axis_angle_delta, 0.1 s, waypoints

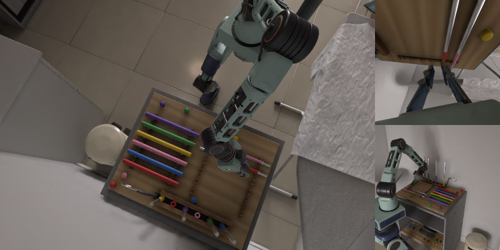R 479 298 104, -9 56 -83, -85 -48 -23, 23. Base. Camera 647 159 1100, -17 -14 -97, -60 80 -1

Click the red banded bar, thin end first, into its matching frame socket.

position: -1.0 -0.3 -0.6; rotation: 0.47 0.73 -0.50 9.0
base: 0.0 0.0 0.0
